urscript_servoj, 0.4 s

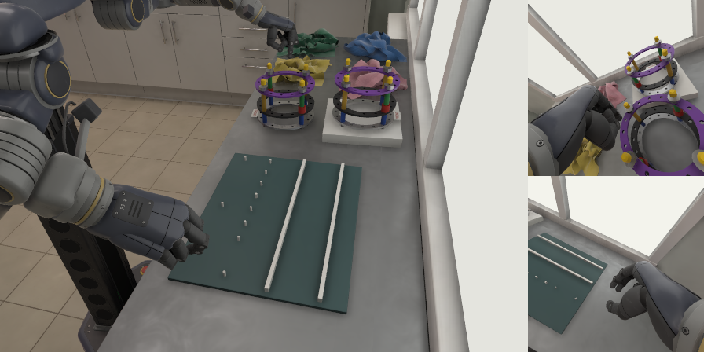R joints 95 63 -48 98 85 -96 3, 379 -452 232, 3 34 -94, 100 -9 0, 24, tips 15 27 125, 24 66 125, 7 67 125, -10 40 66, -22 39 60. L joints 83 84 -87 112 53 -56 52, 511 352 185, 22 -4 -97, -95 -23 -21, 0, tips 21 -44 80, 17 -49 125, 6 -44 74, -10 -40 66, -22 -39 60. Torso joints 653. Base. Camera 548 -823 641, -9 78 -62, 100 8 -4
servoj([1.6657, 1.0954, -0.8370, 1.7040, 1.4840, -1.6682, 0.0451]) # right
rq_move(191) # right
set_thumb([0.015, 0.027, 0.125]) # right
set_index([0.024, 0.066, 0.125]) # right
set_middle([0.007, 0.067, 0.125]) # right
set_ring([-0.010, 0.040, 0.066]) # right
set_little([-0.022, 0.039, 0.060]) # right
servoj([1.4466, 1.4671, -1.5199, 1.9478, 0.9245, -0.9851, 0.9047]) # left
rq_move(255) # left
set_thumb([0.021, -0.044, 0.080]) # left
set_index([0.017, -0.049, 0.125]) # left
set_middle([0.006, -0.044, 0.074]) # left
set_ring([-0.010, -0.040, 0.066]) # left
set_little([-0.022, -0.039, 0.060]) # left
set_torso([0.653])
set_base([0.000, 0.000, 0.0000])

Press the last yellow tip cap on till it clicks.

servoj([1.6609, 1.0992, -0.8368, 1.7005, 1.4833, -1.6670, 0.0480]) # right
rq_move(190) # right
set_thumb([0.015, 0.027, 0.124]) # right
set_index([0.024, 0.067, 0.125]) # right
set_middle([0.006, 0.067, 0.125]) # right
set_little([-0.021, 0.039, 0.060]) # right
servoj([1.6484, 1.4608, -1.5419, 2.1144, 0.9495, -0.9672, 0.8691]) # left
set_thumb([0.022, -0.044, 0.080]) # left
set_index([0.017, -0.048, 0.125]) # left
set_middle([0.006, -0.044, 0.075]) # left
set_torso([0.652])
set_base([0.000, 0.000, 0.0002])
